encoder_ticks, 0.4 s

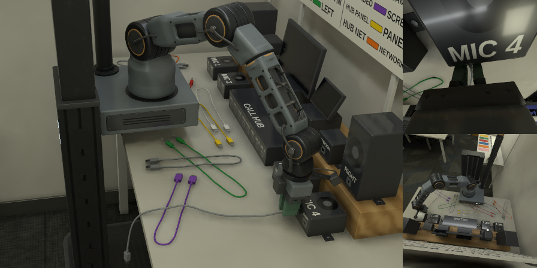R joints 61 61 76 -3 45 -57, 312 -478 39, -5 1 -100, -3 -100 -1, 14. Torso joints 541. Base. Camera -220 -1439 889, 25 82 -51, 96 -27 4
2744,2739,2914,2009,2561,1398,14,541,0,0,2048

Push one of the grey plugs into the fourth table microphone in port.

2758,2726,2943,2058,2519,1343,25,541,0,0,2050
